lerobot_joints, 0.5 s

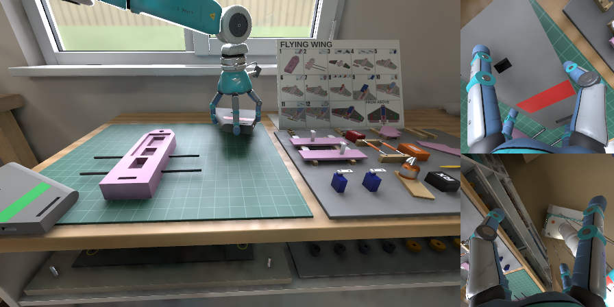R joints 117 70 -109 119 -68 69 94, 400 -243 195, 0 1 -100, -84 55 0, 126, tips 0 -70 123, 91 0 113, 0 69 123, -92 0 112. L joints 81 55 -85 72 -87 71 -23, 588 330 68, 11 1 -99, 55 -83 6, 102, tips 0 58 124, 88 0 115, 0 -57 123, -88 0 115. Torso joints 410. Base. Head 34 28. Camera 153 52 231, 73 50 -46, 57 -82 0
{"right_j1.pos": 117.5, "right_j2.pos": 70.4, "right_j3.pos": -109.1, "right_j4.pos": 118.7, "right_j5.pos": -67.7, "right_j6.pos": 68.7, "right_j7.pos": 94.0, "right_grip.pos": 100, "right_thumb_x.pos": 0.0, "right_thumb_y.pos": -69.8, "right_thumb_z.pos": 122.8, "right_index_x.pos": 91.4, "right_index_y.pos": 0.0, "right_index_z.pos": 112.7, "right_middle_x.pos": 0.0, "right_middle_y.pos": 69.4, "right_middle_z.pos": 123.1, "right_ring_x.pos": -92.1, "right_ring_y.pos": 0.0, "right_ring_z.pos": 112.1, "left_j1.pos": 80.7, "left_j2.pos": 55.4, "left_j3.pos": -84.7, "left_j4.pos": 71.8, "left_j5.pos": -87.3, "left_j6.pos": 70.8, "left_j7.pos": -23.2, "left_grip.pos": 81, "left_thumb_x.pos": 0.0, "left_thumb_y.pos": 58.3, "left_thumb_z.pos": 123.7, "left_index_x.pos": 87.7, "left_index_y.pos": 0.0, "left_index_z.pos": 115.5, "left_middle_x.pos": 0.0, "left_middle_y.pos": -56.9, "left_middle_z.pos": 123.4, "left_ring_x.pos": -88.0, "left_ring_y.pos": 0.0, "left_ring_z.pos": 115.4, "t1.pos": 410.1, "forward.pos": 0.0, "left.pos": 0.0, "turn_left.pos": 0.0, "pan.pos": 34.4, "tilt.pos": 27.6}

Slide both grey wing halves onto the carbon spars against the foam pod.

{"right_j1.pos": 117.5, "right_j2.pos": 70.4, "right_j3.pos": -109.1, "right_j4.pos": 118.7, "right_j5.pos": -67.7, "right_j6.pos": 68.7, "right_j7.pos": 94.0, "right_grip.pos": 100, "right_thumb_x.pos": 0.0, "right_thumb_y.pos": -69.7, "right_thumb_z.pos": 122.9, "right_index_x.pos": 94.5, "right_index_y.pos": 0.0, "right_index_z.pos": 109.6, "right_middle_x.pos": 0.0, "right_middle_y.pos": 69.3, "right_middle_z.pos": 123.3, "right_ring_x.pos": -96.1, "right_ring_y.pos": 0.0, "right_ring_z.pos": 108.2, "left_j1.pos": 83.2, "left_j2.pos": 67.2, "left_j3.pos": -82.4, "left_j4.pos": 87.6, "left_j5.pos": -82.3, "left_j6.pos": 72.7, "left_j7.pos": -49.6, "left_grip.pos": 69, "left_thumb_x.pos": 0.0, "left_thumb_y.pos": 55.1, "left_thumb_z.pos": 123.9, "left_index_x.pos": 87.6, "left_index_y.pos": 0.0, "left_index_z.pos": 115.6, "left_middle_x.pos": 0.0, "left_middle_y.pos": -50.7, "left_middle_z.pos": 124.2, "left_ring_x.pos": -90.3, "left_ring_y.pos": 0.0, "left_ring_z.pos": 113.5, "t1.pos": 409.9, "forward.pos": 0.0, "left.pos": 0.0, "turn_left.pos": 0.0, "pan.pos": 34.3, "tilt.pos": 27.6}
